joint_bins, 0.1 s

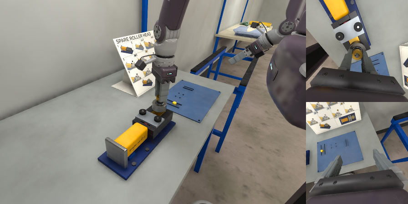R joints 73 24 49 117 -58 -47 169, 277 -413 204, 68 -7 -73, -11 -99 -1, 94. L joints -24 51 19 90 1 20 -102, 433 18 134, 0 -1 -100, 82 -58 0, 31. Torso joints 923. Base. Camera 175 482 448, 45 -71 -54, -83 -56 6

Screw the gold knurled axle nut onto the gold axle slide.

128 128 128 128 128 128 128 255 128 128 128 127 127 129 88 58 128 128 128 128
